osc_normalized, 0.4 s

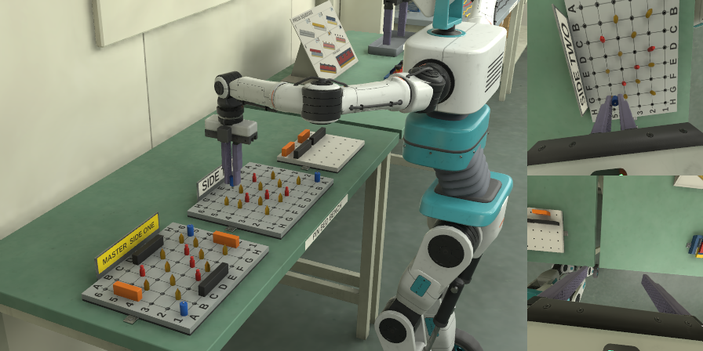R 360 -423 279, 0 0 -100, 0 -100 0, 128. L 475 434 71, 0 -1 -100, -100 -6 0, 15. Base. Camera -422 1834 856, 45 -79 -42, -87 -50 -1

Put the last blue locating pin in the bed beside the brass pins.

[0.000, 0.000, 0.000, 0.000, 0.000, 0.000, -1.00, 0.039, 0.296, -0.067, 0.000, 0.000, 0.000, 0.99, 0.000, 0.000, 0.000]
